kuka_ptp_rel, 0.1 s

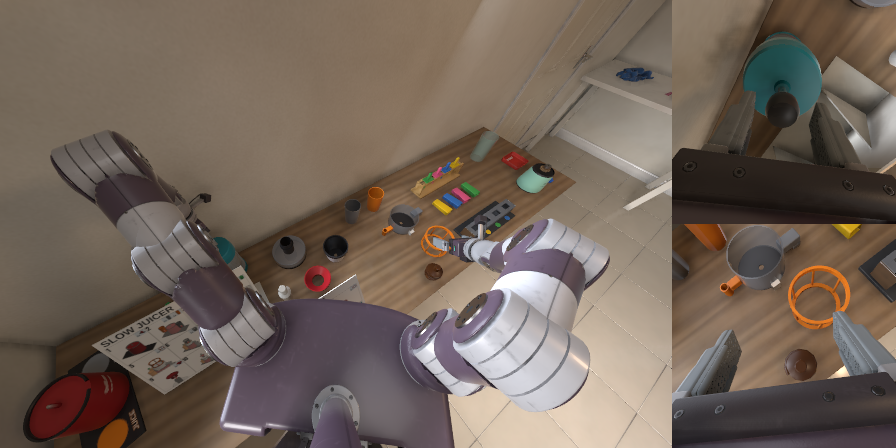R joints 40 -3 87 71 -86 -29 -138, 434 -357 254, 63 11 -77, 18 -98 0, 94. L joints 48 45 -1 107 1 29 101, 337 491 275, 0 -1 -100, -51 -86 0, 56. Torso joints 891. Base. Camera 12 8 953, 54 6 -84, 10 -99 0

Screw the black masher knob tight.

L: PTP_REL {A1 0.00, A2 0.34, A3 0.11, A4 -0.18, A5 -0.02, A6 -0.24, A7 0.02}
